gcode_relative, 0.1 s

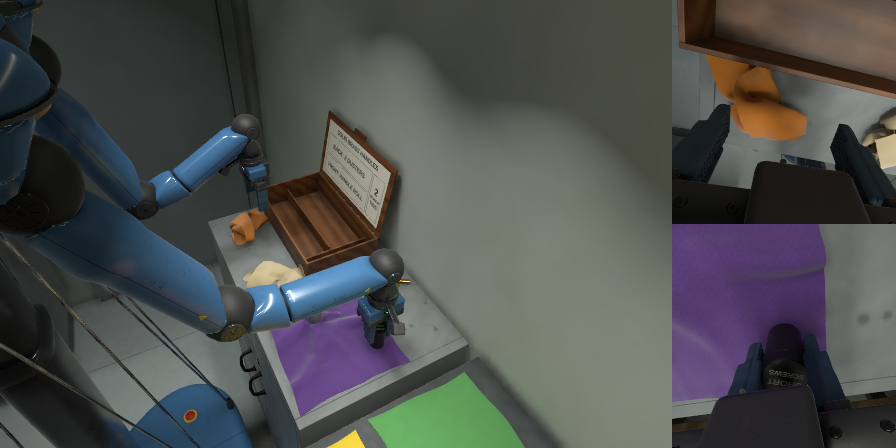R 567 -266 43, -1 0 -100, 100 -4 -1, 35. L 483 257 136, 0 0 -100, 0 -100 0, 94. Base. Camera 189 -724 880, 38 66 -65, 87 -50 0

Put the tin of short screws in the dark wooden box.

T1 G91 G1 X2.0 Y3.2 Z14.9 A0.0 B0.0 C0.0 S27.5
